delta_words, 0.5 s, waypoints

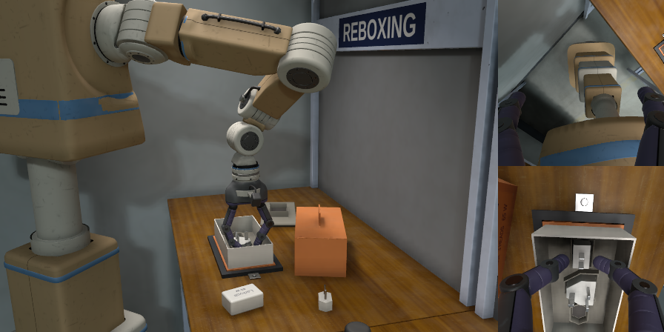R -13 407 954, 0 100 0, -97 0 -23, 27, tips 0 -22 146, 0 22 147. L -401 35 1263, 0 100 0, 88 0 -48, 126, tips 0 75 146, 0 -74 147. Base. Camera 459, -1 24 97, 100 2 0

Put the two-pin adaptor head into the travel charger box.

R right 42 up 56 near 54 cw 5 open 13t500493500i500506500 L right 0 tipaway 0 B500500500
